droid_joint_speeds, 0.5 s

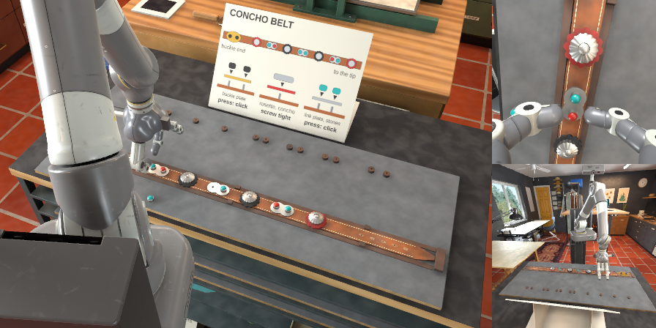R joints -21 33 -14 122 10 31 -2, 505 67 59, 1 0 -100, 98 -22 0, 23, tips 0 -24 157, 30 116 164, 0 22 159, -30 116 164. Torso joints 829. Base. Camera -344 -231 958, 69 5 -73, 7 -100 1

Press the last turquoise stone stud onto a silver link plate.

[0.27, -0.26, 0.34, 0.29, -0.43, -0.09, -1.05, 0.84, 0.000, 0.000, 0.000, 0.000, 0.006, -0.004, 0.000, 0.001, 0.002, 0.000, 0.008, -0.007, 0.000, 0.000, 0.000, 0.000]
